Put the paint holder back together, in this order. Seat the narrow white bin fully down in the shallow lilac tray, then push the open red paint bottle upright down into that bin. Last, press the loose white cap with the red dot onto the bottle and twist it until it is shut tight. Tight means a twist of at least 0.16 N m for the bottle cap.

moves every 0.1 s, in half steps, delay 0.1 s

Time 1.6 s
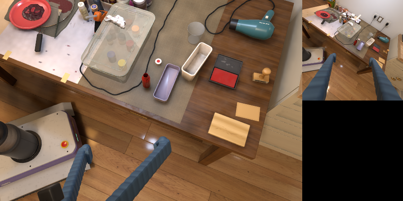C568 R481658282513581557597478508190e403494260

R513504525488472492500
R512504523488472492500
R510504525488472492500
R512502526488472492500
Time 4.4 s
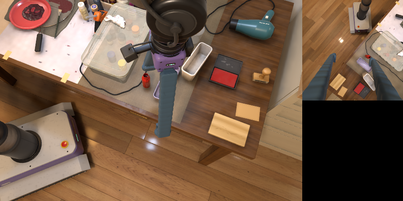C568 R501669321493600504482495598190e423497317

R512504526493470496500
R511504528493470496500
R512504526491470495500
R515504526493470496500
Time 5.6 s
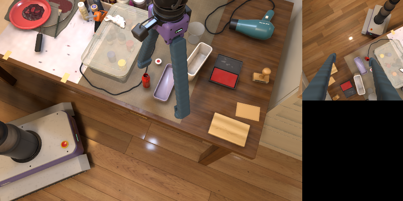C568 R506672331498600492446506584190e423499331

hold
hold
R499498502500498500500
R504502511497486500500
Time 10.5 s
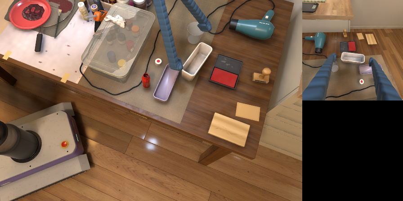C568 R537692383544584469443499418190e425525380

hold
R508516488
R518536479501500498495
R522544477
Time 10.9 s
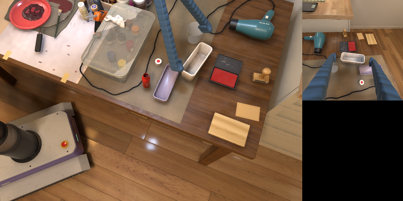C568 R538695381544584469443499418189e426526380

R520536483
R516526487500498497500
R511518491
R504508495
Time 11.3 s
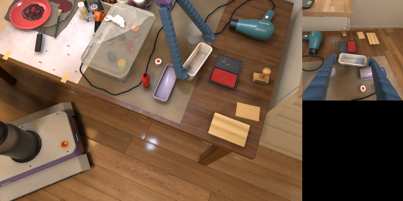C568 R543703378545584469444500417185e430534378

R500498500501500498497
hold
R498496499500500500472
hold
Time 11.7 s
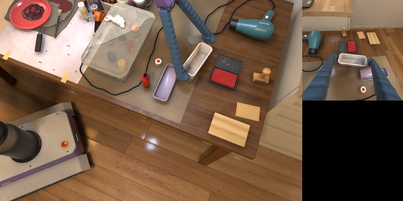C568 R543704378545584470444501417177e431535377

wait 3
R497496500500500500495
hold
hold
R500496500
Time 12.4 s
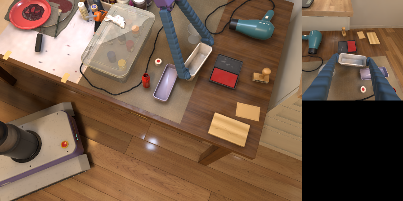C568 R543704378545584470444500417161e431535377

R500492500
R497472497
R490450494498498499500
R464444477494492498500
R440452459491488498500
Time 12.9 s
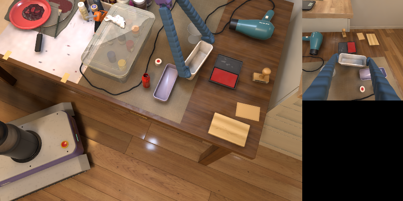C568 R543699377546583470444500417161e429530377

R425468449493486499500
R422482446496484502500
R428492448497486503500
R434494451502490504500
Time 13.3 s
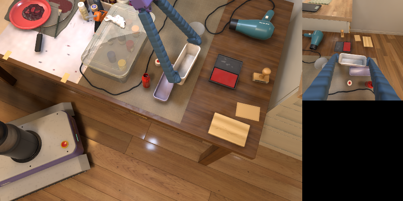C568 R530693369551581472453499412161e423514372

R443498459503494505500
R451502465505494507500
R466508478
R481512489
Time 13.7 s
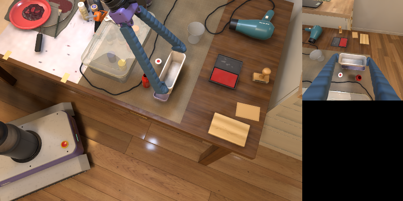C568 R515693358552583479462500408161e421506364

R493510496
hold
R498498499502500501500
hold
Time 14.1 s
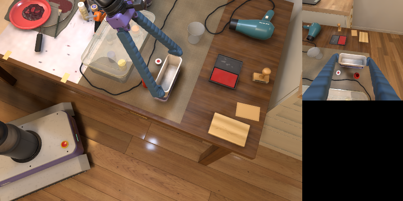C568 R513695357551584479462500408161e421507363

R498496499
hold
R497502500
R497514500
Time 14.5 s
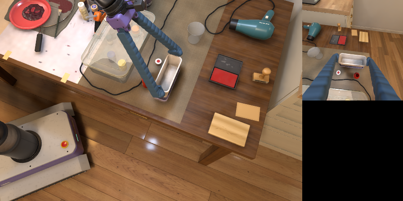C568 R513695357550584479462500408161e421506363

R500522500501498498500
R500524500
R498520499503500500500
R497518500
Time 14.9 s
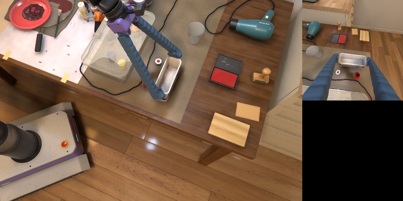C568 R513700357551584480462501407161e424510363

R498514499
R498512499
R498506499
hold
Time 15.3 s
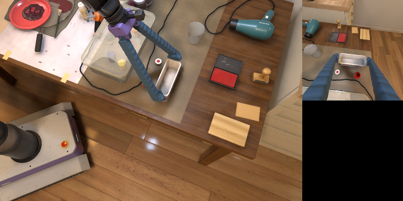C568 R513704357550584480462501407161e425513364

hold
R500498500500500500500
hold
hold
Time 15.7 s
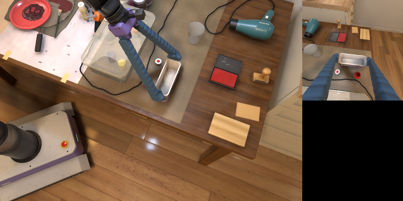C568 R513704357550584480462500407161e425513364

hold
hold
R498496499
hold
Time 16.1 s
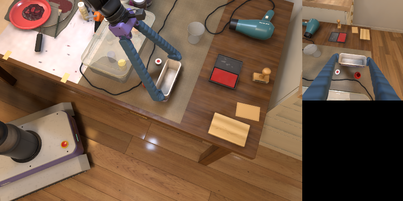C568 R513704357550584480462500407161e425513364

hold
hold
R500496500500500500523
hold
